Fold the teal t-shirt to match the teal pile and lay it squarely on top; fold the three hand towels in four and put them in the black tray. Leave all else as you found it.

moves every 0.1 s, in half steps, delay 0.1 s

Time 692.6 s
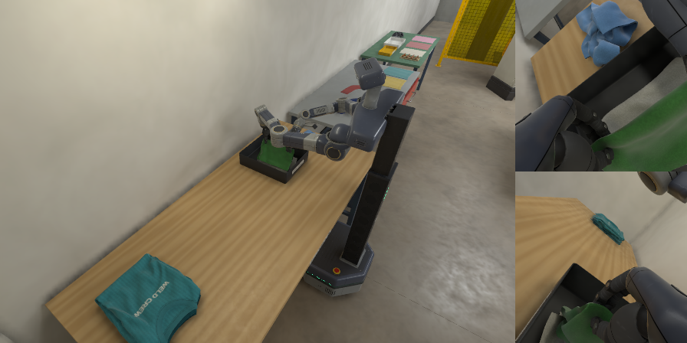C540 R553762615482595474447469421005t515541623i523561625m506561625r490543556l478541551e643719683 L516762639483595474447469421006t516463624i523442625m506442625r490457556l478458551e531702561

R519534527517500490500 L521534526517500490500
R516534522516500489500 L517534520517500490500
R514534518516500489500 L514534518517500490500
R512536514514500491500 L512534514514500491500
R510534513514500491500e482484501 L512532511514502491500m499509496
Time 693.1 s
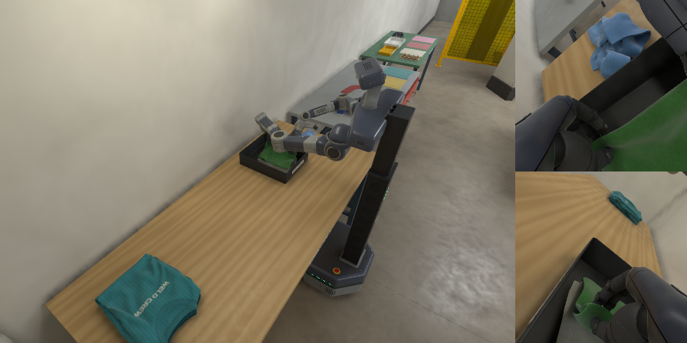C540 R558772623492599488444486418005t515540623i523560625m506560625r490543556l478541551e643714684 L522772648492599488445486418005t516462624i524442625m507442625r490457556l478458551e532711561

R508530509513500492500t502517493e477480500 L511532508514502491500
R506526505512500494500 L508528506510500493500
R505516504 L503516502505500496500
L503504500503500500500
hold
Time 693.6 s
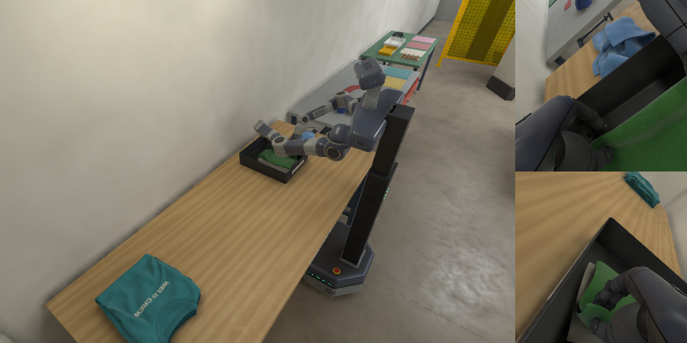C540 R561781627499600500444499417005t515540623i523560625m506560625r490543556l478541551e640711684 L524781651500600499444499417005t516462623i524442625m506441625r490457556l478458551e535718561

hold
hold
hold
R501500496501500498500
R499500494 L501498496
hold
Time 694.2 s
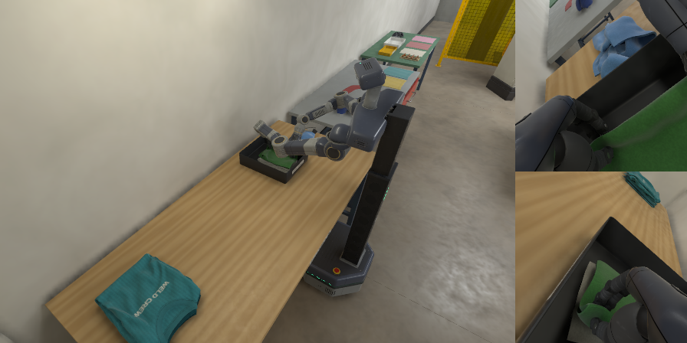C540 R561781627500600500444500417005t515540623i523560625m506560625r490543556l478541551e640711684 L524781652500600500444500417005t516462623i524442625m506441625r490457556l478458551e534718561

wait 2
Rt502517493 Lt501484494i498510497m499509496
Lt500485495i498509497m499508496
R503500500t502515494i499491497m499492496r500500501 Lt500487496i498508497m500507497r500500501
Rt501507497i499494498m500495498r500498504l500499501 L503500500t499494498i499505498m500504498r500500503l501502502
R503500500t500495501i500501500m500501500r500498507l501498505 Lt499504500i499498499m500498499r500502508l500501504
Rt500492501i500503500m500503500r500498508l501498508 L503498500t499507501i499497500m500497500r500501506l500501505
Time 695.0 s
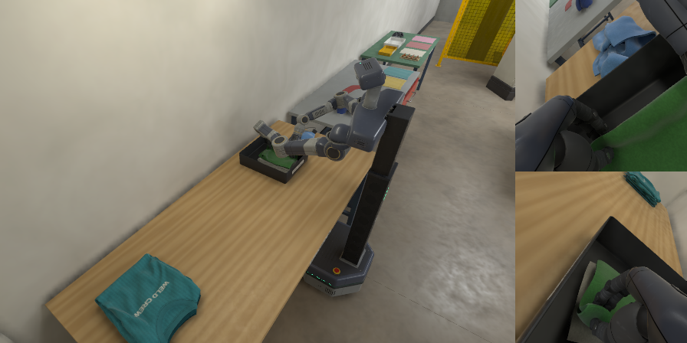C540 R561781627500600500444500417006t515538623i523560625m506560625r490542558l478541552e639711684 L524781652500600500444500417007t516463624i524441626m506440626r490458558l479460552e535718561

R503500500t500489501i500506500m500506500 L503498500t499510501i499494500m500494500r500501503l500501504
R503498500t500491500i500505500m500505500r500499503 L503498500t499508500i500494500m500495500r500500502l500500502
R504498501t500493500i500505500m500505500 L503498500t499508500i500494500m500494500r500500502l500500502
R503498502t500497500r500500501 L504498501t500503500i500497500m500497500r500500502
R503498502t500497500i500504500m500505500 L504496501t500504500i500496500m500496500l501501502
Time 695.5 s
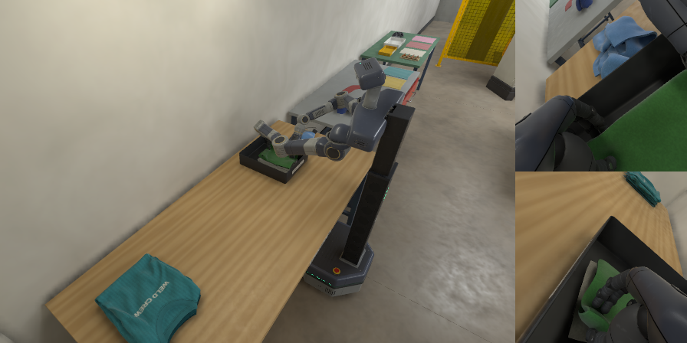C540 R561781627500600500444500417026t515526624i523567625m506567625r490540565l479539559e640711684 L524781652500600500444500417026t515474624i523433625m506433625r490459564l478460557e535718562

R503498502 L504496501t500502500r500501501l501500501
R503498502t500496500i500505500m500505500 L504496501t500505500i500495500m500495500l501500501
R503498502 L506498502
R505494504t500495500i500505500m500504500 L508494503t500505500i500496500m500496500
R506490505 L506490505t500503500
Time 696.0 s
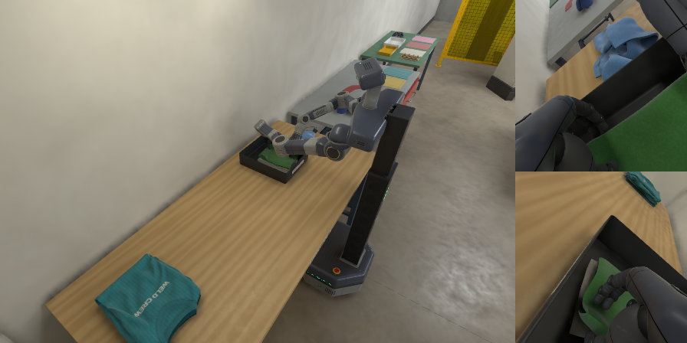C540 R562781629500600500444500417038t515521624i524573625m506574625r490540566l479539559e641711684 L525781653500600500444500417039t515480624i523426625m506426625r490460566l479461559e535718562

R507480508t500496500i500503500m500503500 L508478506t500503500i500497500m500497500
R507466508 L508464506
R506458505 L505458504e494474508
R503458500 L503458500
R501460496e498478503 L501460496
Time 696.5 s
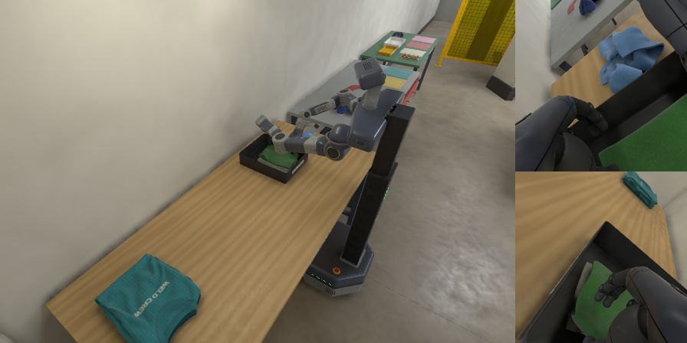C540 R563774631500600500444500417045t514516624i524577625m506577625r490540566l479539559e644708686 L527774656500600500444500417045t515483624i523423625m506423625r490460566l479461559e535714563

R499460494e493474502 L500460493
R498460493e492476501 L499460492
R497460490 L497460490
R497470490 L499468492
R499486494 L499484494
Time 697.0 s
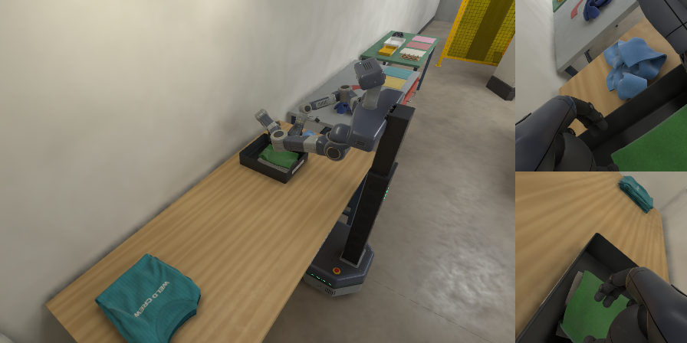C540 R563762630500600500444500417046t514516624i524577625m506577625r490540566l479539559e644701686 L526762654500600500444500417045t515483624i523423625m506423625r490460566l479461559e532709561

R500496497
hold
hold
hold
R518490513t501500500 L509490502502500497500
R533480530500502500500t501501500i500499500m500499500 L518482506505500496500t500501500i500499500m500499500
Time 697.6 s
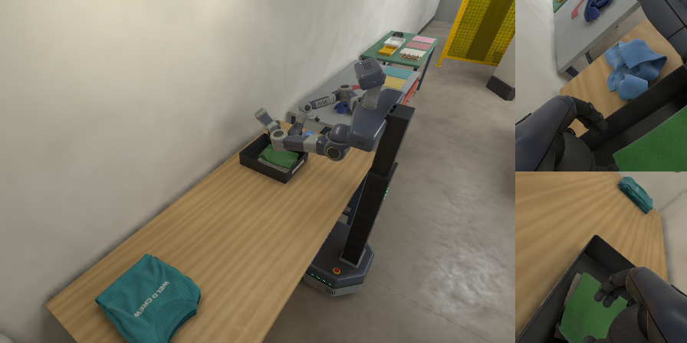C540 R562762629500600500444500417046t514516624i524577625m506577625r490540566l479539559e643700686 L526761654500600500444500417045t515483624i523423625m506423625r490460566l479461559e532708561

R541476541500504500500t500501500e554488505 L524478511506502495500
R546474545500504500500t500501500i500500501m500500501e562486504 L526476512508502496500t500502500i500498500m500498500
R547474548500504500500i500499500m500499500e564492501 L529478512508502496500m500499500
R547476551500506500500m500499500e565498497 L530480513509502494500t501502500m500499500
R548480556500506500500t500501500e568496494 L534482515509502494500i500499500m500499500
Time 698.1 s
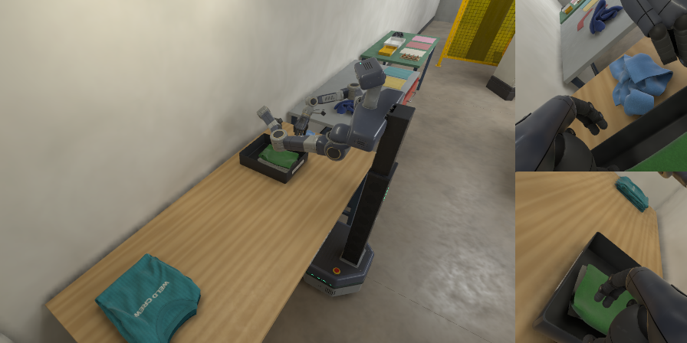C540 R574755641500600500441500419044t515517624i524576626m506577625r490540566l479539559e659698687 L532756658504600506443507418049t514485624i523421625m506421626r490460566l479461559e531708560

R550484563500504500500e563498490 L538484516508502493500t500502500i500498500m500498500
R550488566501506498500t500505500i500498500m500498500r500500499e560500487 L542490517509502492500
R548494569501506498500t499500500i500501500m500499500r501500500e551504486 L544494518510502493500t500502500m500498500
R547498573500506500500t500504500i500498500m500498500r500500499e549504485 L547500518510502493500t500501500i500499500
R548500576500508500500t500499500i501500500m500501500r500500501e545508484 L551504519510504493500t500502500i500498500
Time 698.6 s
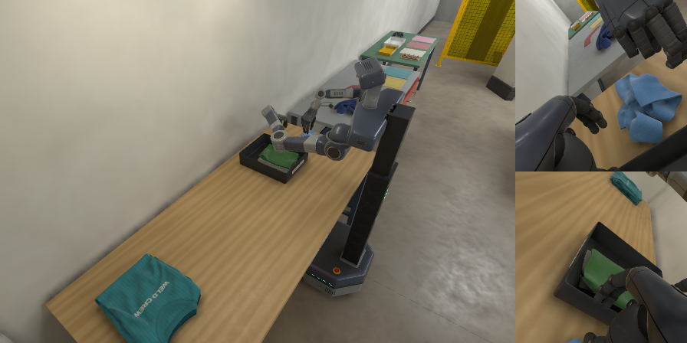C540 R586752657499600500437500422039t515520624i523574625m506575625r490540566l479539559e678698684 L542753663510599513442517420053t515487624i523419625m506419625r490460566l479461559e533710561

R546502578501508498500i501500500m500501500e532506487 L556506519510504493500t500501500m500499500
R545502579501508498500i500501500m500501500e523502490 L557504521510502493500t500502500m500498500
R544504578501508498500i499500500e520506490 L557508521509502494500t500501500i500499500
R539504577500508500500m500499500e512502494 L556510519509504494500t500502500i500498500
R536506575500508500500 L555512517510504493500m500499500
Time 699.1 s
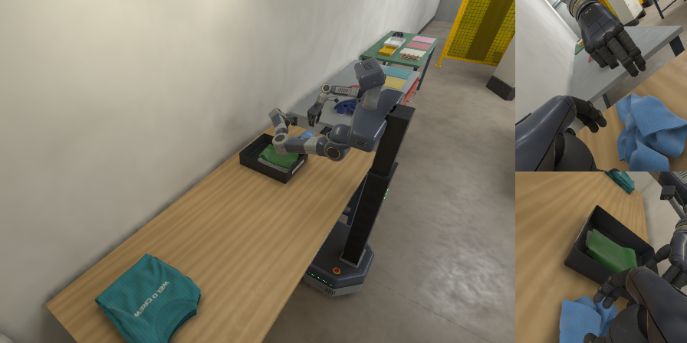C540 R599752679499600500432500427041t515519624i524575625m506575625r490540566l479539559e689700679 L557754669517596522442528424057t515489624i523417625m507417625r490460566l479461559e535716564

R534506574501506498500t500501500 L552514514509502492500m500499500
R530506570501506498500i500499500e492502504 L548516513508502493500t500501500e517518510
R523508565501508498500i501500500e489502504 L544524511506502495500t500501500i500499500m500499500
R516512562501508498500t500505500i500498500m500497500r500500499e481502508 L541536509506500495500
R510516560500508500500t501500500i500501500m500500501e474506511 L537546508505500496500t500501500m500499500
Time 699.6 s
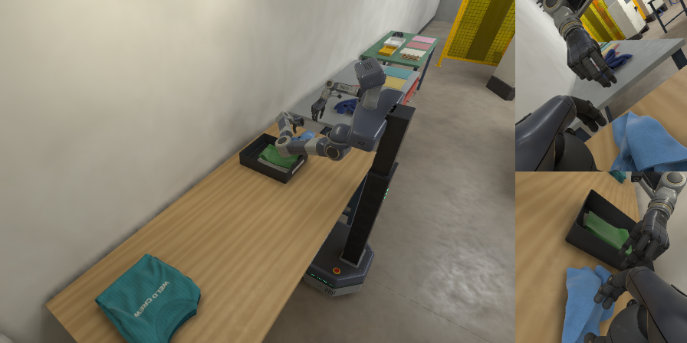C540 R609754700500600499427499432039t515520624i523574625m506574625r490540566l479539559e689701679 L571758675524593529442537428060t515491624i524416625m507416625r490460566l479461559e540722566

R503518555500506500500t500499500i500499500m500499500 L532550507505500496500
R502516547503506500500t500498500 L526548505
R501510526m500500499 L517530500503500500500
hold
Rm500501500
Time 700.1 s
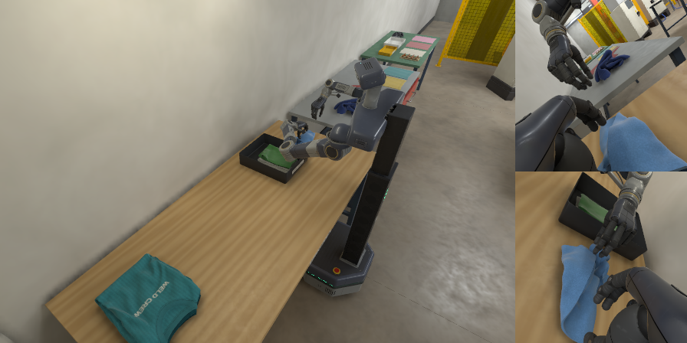C540 R611759716500600500422500437037t515520624i524573625m506573625r490540566l479539559e683703682 L580771678527591532443542429062t515492624i524415625m507415625r490460566l479461559e546731568

hold
hold
hold
L498512499
L494524501
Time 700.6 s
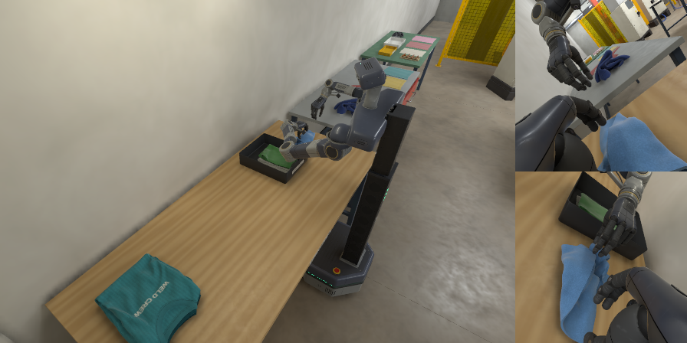C540 R611759716500600500422500437038t515520624i524573625m506573625r490540566l479539559e683703682 L580771678526591533443542430062t515492624i524415625m507415625r490460566l479461559e546731567

L494528501
L497528500
L498528499
L501526498
L505522504
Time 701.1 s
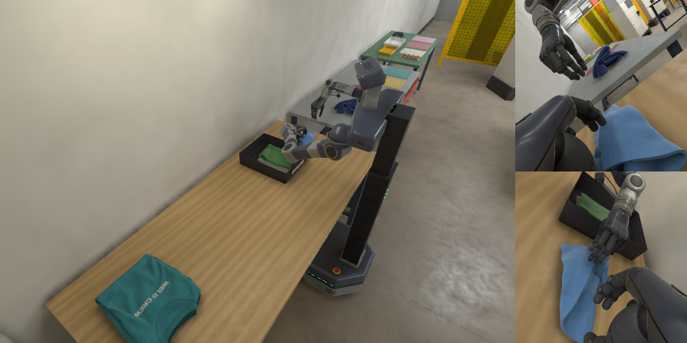C540 R611759716500600500422500437038t515520624i524573625m506573625r490540566l479539559e683703682 L579779679527591533443542430062t515492624i524415625m507415625r490460566l479461559e549734569

L508516509
L513508512
L517502518
L519498522
L520498523
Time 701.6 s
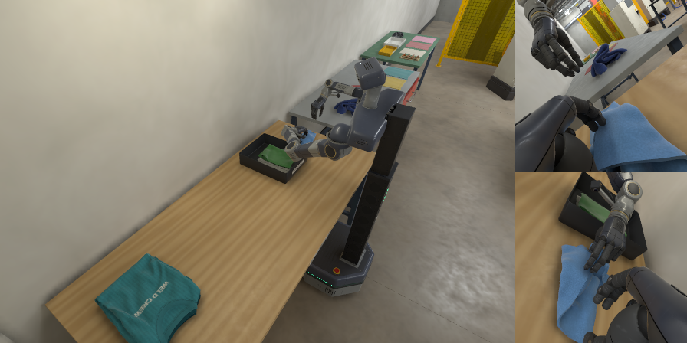C540 R611759716500600500422500437038t515520624i524573625m506573625r490540566l479539559e683703682 L582783682527591533443542430062t515492624i524415625m507415625r490460566l479461559e554734573

L515496514
hold
hold
hold
hold
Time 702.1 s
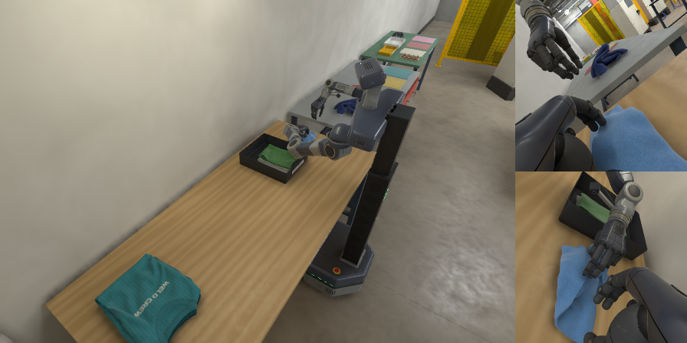C540 R611759716500600500422500437038t515520624i524573625m506573625r490540566l479539559e683703682 L585783686526591533443542430062t515492624i524415625m507415625r490460566l479461559e558733577

hold
L499494494t500497500i500501500m500502500
L498492493t501490500i500505500m500505500r500500498l500500499
L496490492t501483499i500508500m500508499r500500497l500500497e490492497
L496488492t501482498i499510499m500509498r500500497
L496486495t501485497i499510499m499510498r500500497l501500497
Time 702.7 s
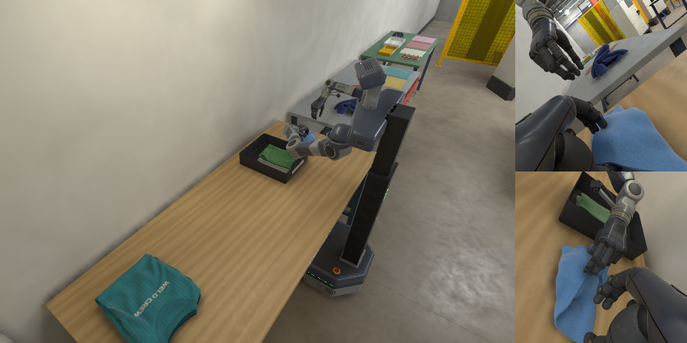C540 R611759716500600500422500437038t515520624i524573625m506573625r490540566l479539559e683703682 L584782685526591533443542429043t516479624i523421625m507421625r490460564l479461557e556733576

L499488494t500488498i500510499m499509499r500500497
L499490494t500491498i500508499m500508499r500500497l501499498
L498492493t500493498i500507499m500507499r500500497l500500498
L498494493t500494499i500506500m500506500l500500498
L498496493i500505500m500505500r500499497l500500498
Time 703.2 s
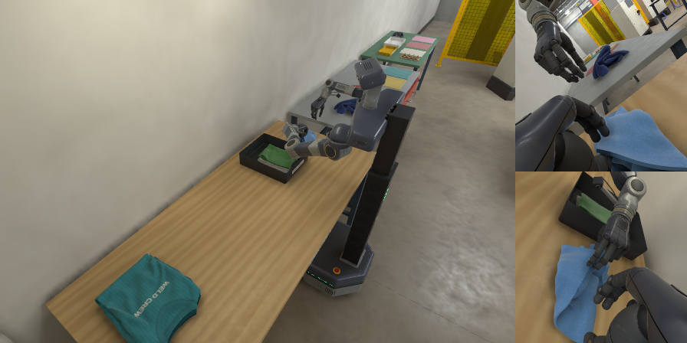C540 R611759716500600500422500437038t515520624i524573625m506573625r490540566l479539559e683703682 L583780684526591533443542430013t516463621i523435624m506435623r491460559l479460554e554732575

L498498493t500496500i500505500m500504500l500499498
L499498492t500495499i500505499m500505499
L497500490t500495499i500505499m500505500r499499499l500499499
L496500492t500495499i499505499m500504500l500499499
L496500492t500494499i499506499m500503500r499498499
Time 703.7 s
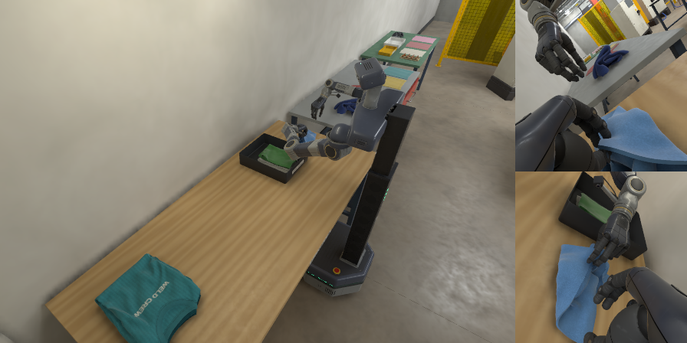C540 R611759716500600500422500437038t515520624i524573625m506573625r490540566l479539559e683703682 L582780683526591533443542429002t516458621i523440624m506442623r490459557l479459551e553732574

L499502492t500493498m500503499
L499500494i499507498m500504499
Lt500492497m500504499
L500498497i499507498m500504499
Li499508498
Lm500504498
Lt501491497
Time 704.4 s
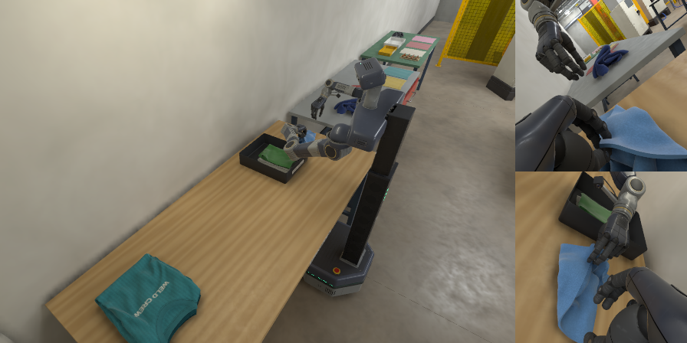C540 R611759716500600500422500437038t515520624i524573625m506573625r490540566l479539559e683703682 L581780682526591533443542430000t516458622i523441625m506445623r490457556l478458551e552733573

Lm500504498
Li499508497
Lt500490496
Lm499504498
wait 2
L506494499t500492497i499507498m500503499r500500501l500500501
L509492504t500499500i500502499m500498501r500501502l501501503
L509492504t499511502i500494500m500490502r500502505l501502507
L508494503i500496500m500492502r500502508l500501505
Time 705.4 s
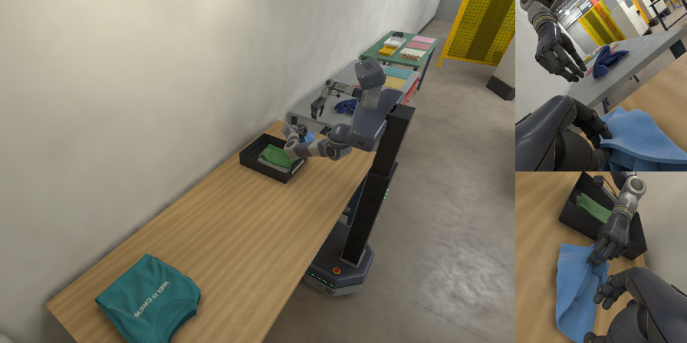C540 R611759716500600500422500437038t515520624i524573625m506573625r490540566l479539559e683703682 L583779683526591533443542429002t516459623i524441625m506444624r490458558l479459553e553732574

L506496502t499516501i500490500m500489501l500501502
L506496499t500510500i500493500r500500504l500500502
L508496493t500505500
L511498488r500500501
L514498488l501500501
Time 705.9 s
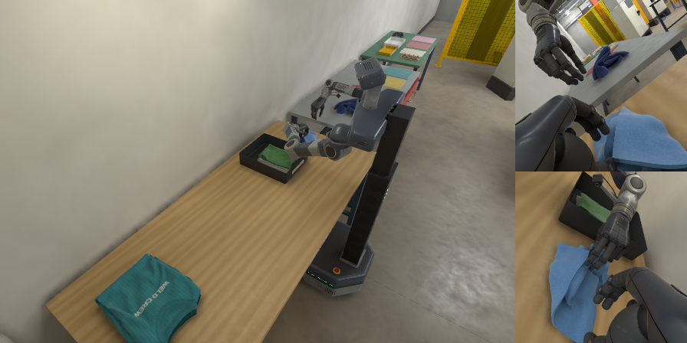C540 R611759716500600500422500437038t515520624i524573625m506573625r490540566l479539559e683703682 L584779684526591533443542430029t515475624i523431625m506431625r490460565l478460558e553732574

L514498488t500498500i500502500m500502500l501501501
L508500489t500495500i500501500
L504500491t500498500i500502500m500503500
L499500492t500497500i500504500m500504500
L496500492t500497500m500505500
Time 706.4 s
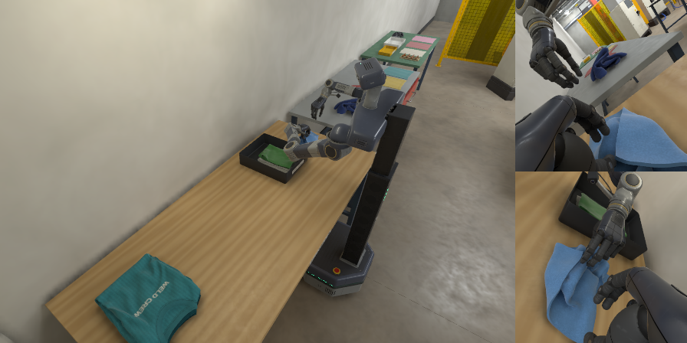C540 R611759716500600500422500437038t515520624i524573625m506573625r490540566l479539559e683703682 L587779682526591533443542430024t515472624i523433625m506434625r490460566l479461559e552734572

L496500492i500504500m500504500
L499500492t500497500i500504500m500505500
L499502492t500497500i500504500
Lt500497500i500504500
L499500494t500499500i500501500
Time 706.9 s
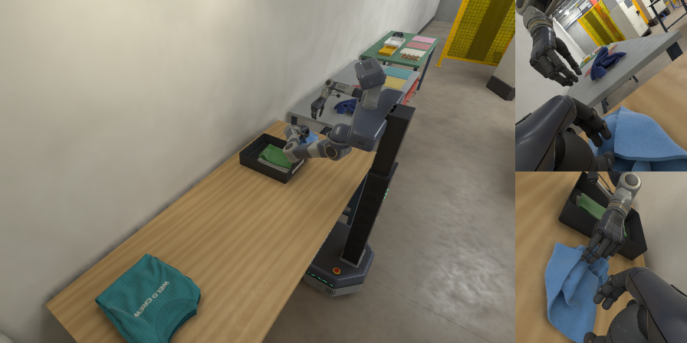C540 R611759716500600500422500437038t515520624i524573625m506573625r490540566l479539559e683703682 L586780680526591533443542429012t515467624i524439625m506441625r490460566l479461559e551734571

Lt500495499i500502500m500503499r500500499
Lt501489496i499505498m500507497r500500497l500500498
Lt501485495i499508498m500508497l501500497
Li499506498m500506498r500500497
Lr500500497l501499497
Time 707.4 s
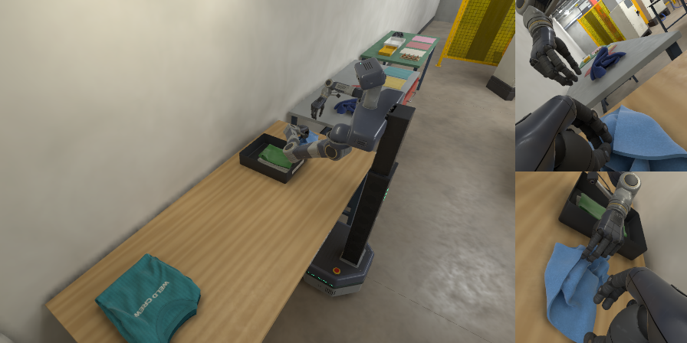C540 R611759716500600500422500437038t515520624i524573625m506573625r490540566l479539559e683703682 L585780680526591533443542430000t516457621i523445624m506447623r490460564l479461557e551735570

Lt500494498i499504499m500503499r500500497
Lm500503499r500500497l500500498
Lt499505504i501501502m500501503r500500505l500501505
Li501501501m500501502
Lt499502502i501504500m500502501l500500504
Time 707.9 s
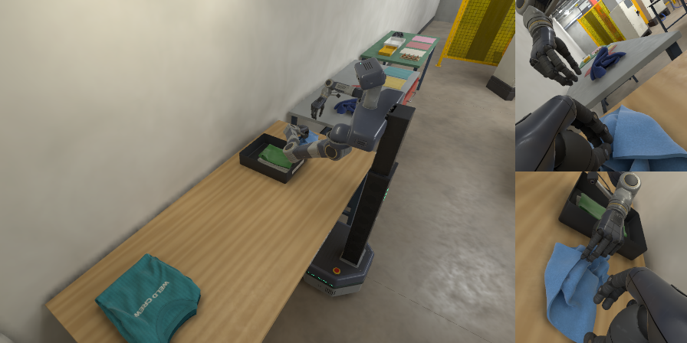C540 R611759716500600500422500437038t515520624i524573625m506573625r490540566l479539559e683703682 L585780680526591533443542430000t516458623i523446626m506449625r490461563l479461557e551735570

Lt499497501i500505500m500505500
L500496497t500501500i500498500m500494500
L501494496t500504500i500494500
L499490494t500501499i500497500m500496499
L498488493t500507500i500493500m500493500
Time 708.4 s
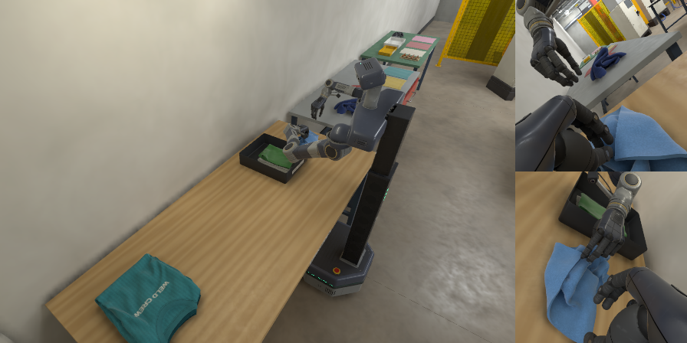C540 R611759716500600500422500437038t515520624i524573625m506573625r490540566l479539559e683703682 L586779680526591533443542430001t515461625i524445625m506445625r490460566l479461559e551734570

L496488492t500504500i500497500m500496500e490490497
L497486490t500509500i500491500m500491500
L497484490t500503500i500497500m500497500
L496484489t500509500i500491500m500491500
L497484488t500503500i500497500m500497500
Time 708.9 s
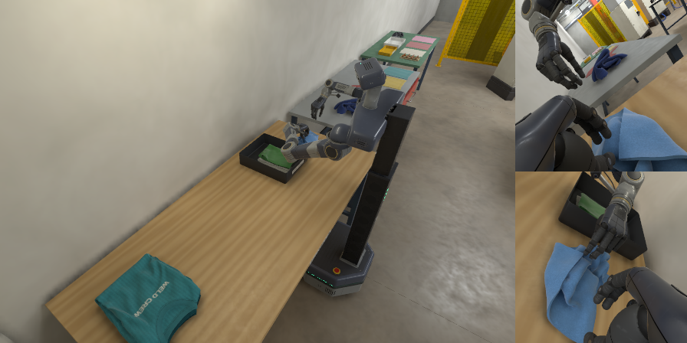C540 R611759716500600500422500437038t515520624i524573625m506573625r490540566l479539559e683703682 L584776678526591533443542430017t515469625i524437625m506437625r490460566l479461559e548733569

L499484484t500510500i500490500m500491500
L502484484t500503500i500497500m500498500
L503484482t500510500i500490500m500491500
L504486481t500503500i500498500m500498500
L504486481t500509500i500492500m500492500
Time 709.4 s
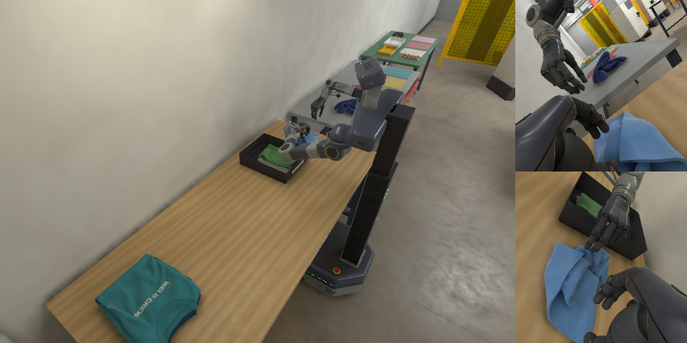C540 R611759716500600500422500437038t515520624i524573625m506573625r490540566l479539559e683703682 L584772675526591533443542430039t515480625i524426626m506426625r490460566l479461559e545732565

L505488484m500494500
L503494490
hold
L501498496
hold
R500500497 L499496494500498500500t500499500m500501500
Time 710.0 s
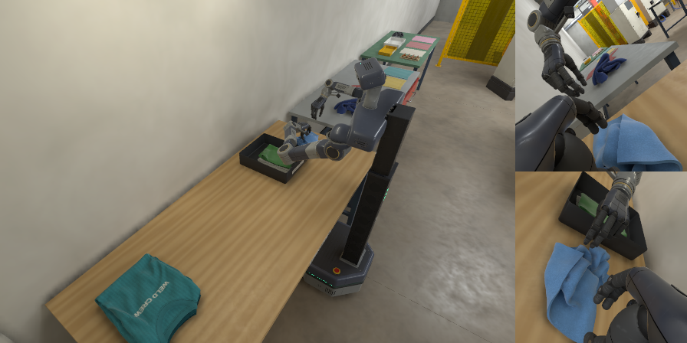C540 R611759716500600500422500437038t515520624i524573625m506573625r490540566l479539559e683703682 L585770672526591533443542429052t515487625i524420626m506420625r490460566l479461559e543732563

R496508499 L494480485497492500500
R490518500t500501500 L486464472495486504500t500498500m500501500
R487524500m500499500 L481456463494480505500i500501500m500501500e454448468
R486526499500498500500 L480454460493478502500e453436469
R486526499 L480452457492478504500t500495500i500503500m500502500e457430470
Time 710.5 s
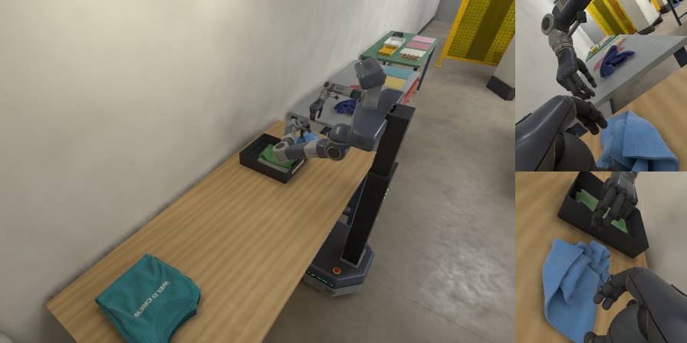C540 R609763717500600500422500437037t515521624i524573625m506573625r490540566l479539559e680705682 L582764667521592532450538423050t515485625i524420626m506421625r490460566l479461559e536725557

R486528502 L478454453490476503500t500497500i500503500m500503500e461426468
R486528502i500499500 L476456449490474503500t500495499i500503499e468428466
R486528502 L475458446489472504500t500499500i500502500m500502500e475436463
R486526502500498500500 L473464442489472502500t500497500i500502500e480448460
R487526500 L471470438488470499500t500501500m500501500
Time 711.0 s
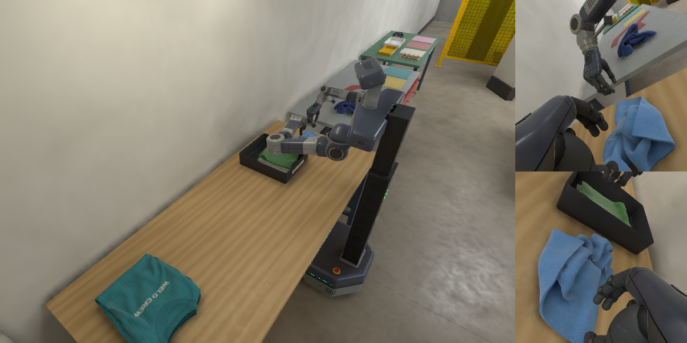C540 R604771718500600500423500436036t515521624i524572625m506572625r490540566l479539559e675709684 L575752655510595528468530410041t515480624i524424625m506424625r490460566l479461559e525706547

R486524502 L468476433490470493500m500501500
R488522503 L466478429491468488500t500501500m500501500
R486522502 L464480425491466486500e492490428
R488522503 L464480422494468485500e496488422
R488520503 L464482422494468485500i500501500m500501500
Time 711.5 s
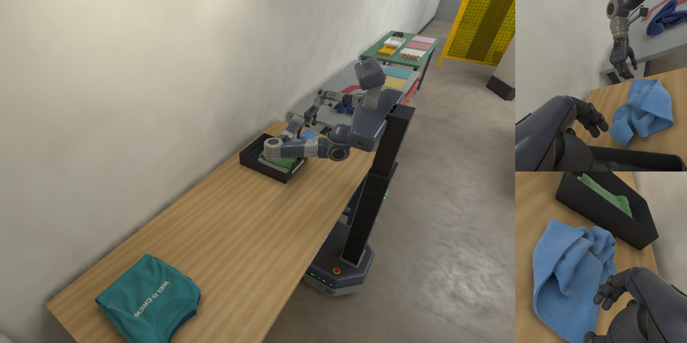C540 R600780719500600499424499435036t515521624i524572625m506572625r490540566l479539559e669713684 L564745634510597522502522402040t515481624i524426625m506425625r490460566l479461559e522700530

R489520502 L462486421491466486500t500499500m500501500
R490518503 L464490422491466486500t500495500i500502500m500502500r500500499l500500499
R493516502 L464490428491468486500t500499500i500501500m501500500r500499500l501500500e513488427
R496516499 L464494432492468484500m500501500l500500501e518490433
R498516499 L464498438495468484500r500500501l500500501e521496436
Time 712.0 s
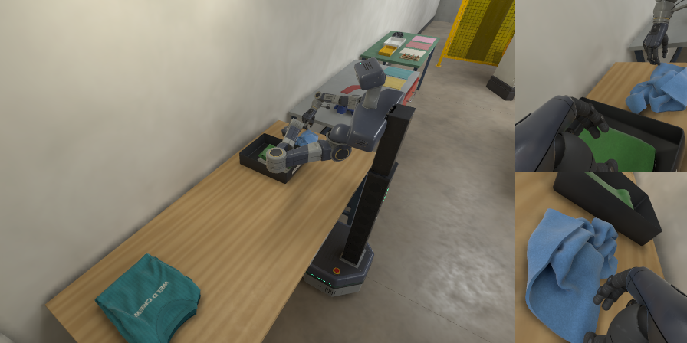C540 R598785721500600499423500436036t515521624i524572625m506572625r490540566l479539559e663716684 L554742615516597520532514406036t515478624i524427625m506427625r490460565l479461559e524699507

R500516497e490502500 L467498445499470484500e525508437
R500516497 L467498447504470485500e531520436
R501512498 L470500450505470486500e534520435
R501512498 L473502452505472486500t500499500e535518444
R501512498 L474500458505474486500e533514453
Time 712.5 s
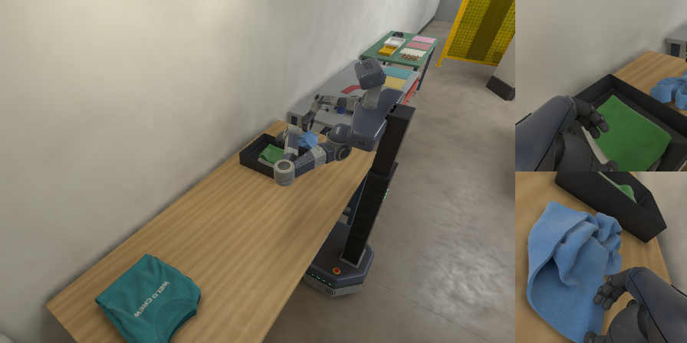C540 R597790721500600499423500436036t515521624i524572625m506572625r490540566l479539559e660717684 L545741600524593527560507420037t515479624i524427625m506428625r490460566l478461560e532702488

R500512497 L476500462505476486500
R501510498 L481500466504476488500
R501508498 L484500468506478489500t500499500
R501506498 L485500471504480491500t500499500i500501500
R501506498 L487500475503482492500t499500500
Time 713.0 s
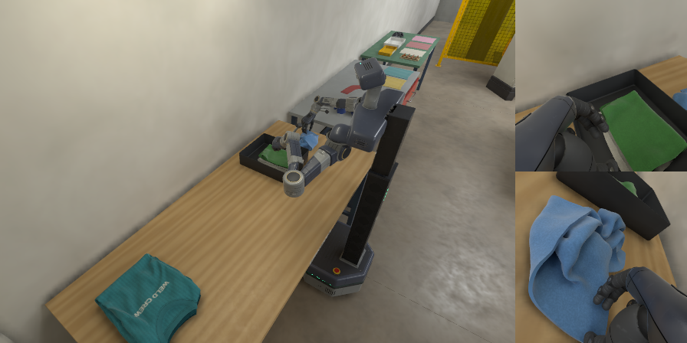C540 R597793721500600499423500436036t515521624i524572625m506572625r490540566l479539559e659719684 L538741590528588539579502439036t515478624i524427625m506428625r490460566l478461560e541707476

L491500486502490494500t500501500
Ri500501500
Rm500500501
hold
Ri500501501
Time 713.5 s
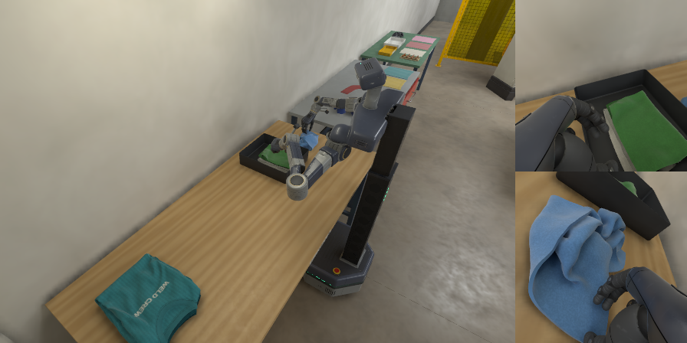C540 R597793721500600500423499436036t515521624i524572625m506572625r490540566l479539559e658719683 L536741588528586542583500444036t515479624i524428625m506428625r490460566l478461560e544709473

Rt499501500
L502500501
hold
Rm500501500
Rt500501500
Ri500502500
hold
Rt500503500i500498500m500499500
R500504497t501509498i500495499m500496499r500500499l500500499
R498504496t501515496i499491498m500493498r500500497l500500497
R499504494t502519495i499490498m500491497l501500497
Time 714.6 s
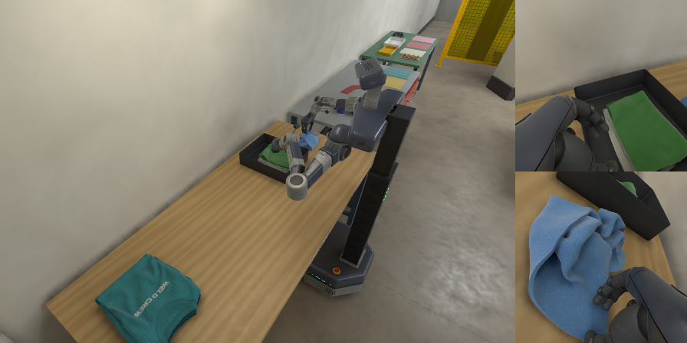C540 R597793721500600499423499436031t515525624i524570625m506571625r490540565l479539559e658719683 L537741588528586541583500444036t515479624i524428625m506428625r490460566l478461560e544709473

Ri499492498m500493498r500500497
R500502497t501508498i499494499m500495499r500500497l501501498
R500502497t500505499i500495499m500496500l500500498
R498500496i500496500r500500497l500500498
Rt500506498i500495499m499495499l500500498
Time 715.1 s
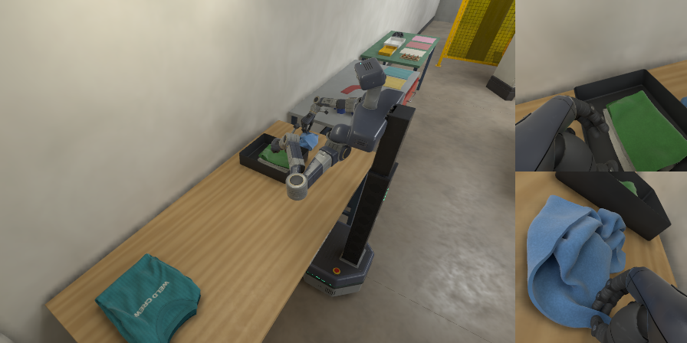C540 R596794720500600500423499436004t517541620i523560623m506561622r490540561l479540555e658719683 L537741588528586541583500444036t515479624i524428625m506428625r490460566l478461560e544709473

R499500494t500506498r500501497l500501498
R499502494t500508498i499495499m500495499l500501498
R498502496
R496500495t501509497i499494499m500495499r499501499l500501499
R495502494t501510497
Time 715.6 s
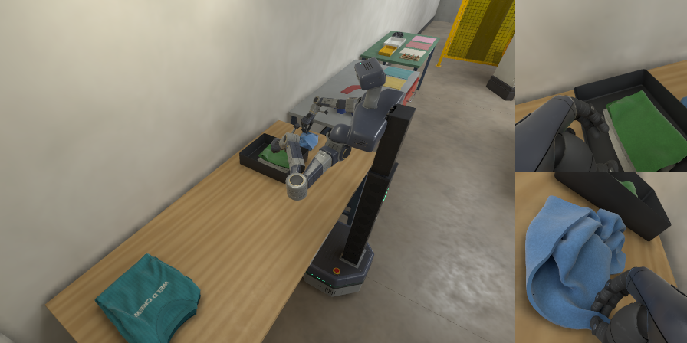C540 R595793719500600500423500436003t516541621i523558624m506559623r490541557l479540552e659719683 L537741588528586541583500444036t515479624i524428625m506428625r490460566l478461560e544709473

R495502494i499493498m500495498r500501499l500501499
Rt501511496i499493498m500494498r500502499
Rt501512496i499492498
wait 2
Rt501513495i499492497m499493497
Ri499491497
